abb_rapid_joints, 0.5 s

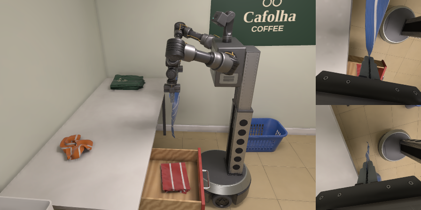R joints 112 31 -122 130 -63 2 96, 412 -224 1029, 0 0 -100, -100 2 0, 2. L joints 116 28 -127 128 -58 4 -87, 422 214 1036, 0 0 -100, -100 2 0, 2. Torso joints 822. Base. Camera 331 1598 1723, 12 -88 -46, -99 -12 -4
T_ROB_R: MoveAbsJ [112.4,30.7,-122.3,130.0,-62.6,2.2,95.6], vmax, fine, tool0;
T_ROB_R: g_MoveTo 2.0;
T_ROB_L: MoveAbsJ [116.1,27.6,-126.7,128.0,-57.5,4.5,-87.2], vmax, fine, tool0;
T_ROB_L: g_MoveTo 1.9;
Set_torso [822.1];
Set_base [0.0,0.0,0.0];

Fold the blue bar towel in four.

T_ROB_R: MoveAbsJ [110.7,31.6,-124.4,129.2,-61.4,-0.3,93.4], vmax, fine, tool0;
T_ROB_R: g_MoveTo 0.0;
T_ROB_L: MoveAbsJ [112.9,30.2,-123.7,127.8,-61.1,3.0,-88.8], vmax, fine, tool0;
T_ROB_L: g_MoveTo 1.4;
